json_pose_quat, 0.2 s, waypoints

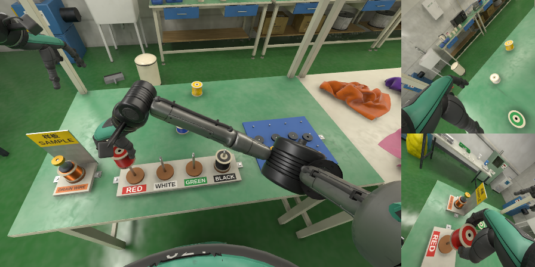R 386 172 157, 0 0 -100, 36 93 0, 43, tips 15 15 124, 24 73 125, 6 73 125, -11 42 56, -22 42 51. L 624 322 267, 0 -1 -100, -96 29 -1, 96, tips 15 12 123, 24 -105 124, 6 -106 125, -10 -40 66, -21 -39 60. Base. Head -8 49. Camera 96 -10 569, 62 -9 -78, -13 -99 1
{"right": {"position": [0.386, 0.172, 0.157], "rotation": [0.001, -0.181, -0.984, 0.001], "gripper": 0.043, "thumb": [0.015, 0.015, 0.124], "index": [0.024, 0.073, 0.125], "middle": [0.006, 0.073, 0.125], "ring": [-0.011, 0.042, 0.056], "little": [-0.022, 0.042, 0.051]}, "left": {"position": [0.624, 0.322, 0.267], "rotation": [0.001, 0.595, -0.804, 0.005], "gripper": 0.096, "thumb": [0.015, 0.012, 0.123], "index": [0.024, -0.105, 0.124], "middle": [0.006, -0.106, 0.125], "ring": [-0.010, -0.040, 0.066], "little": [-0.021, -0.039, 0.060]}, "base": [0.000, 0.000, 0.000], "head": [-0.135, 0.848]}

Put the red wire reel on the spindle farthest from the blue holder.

{"right": {"position": [0.387, 0.172, 0.151], "rotation": [0.001, -0.200, -0.980, 0.001], "gripper": 0.028, "thumb": [0.016, 0.033, 0.121], "index": [0.023, 0.063, 0.123], "middle": [0.006, 0.063, 0.123], "ring": [-0.011, 0.043, 0.056], "little": [-0.021, 0.042, 0.051]}, "left": {"position": [0.624, 0.322, 0.268], "index": [0.023, -0.106, 0.124], "little": [-0.021, -0.039, 0.059]}, "head": [-0.137, 0.846]}
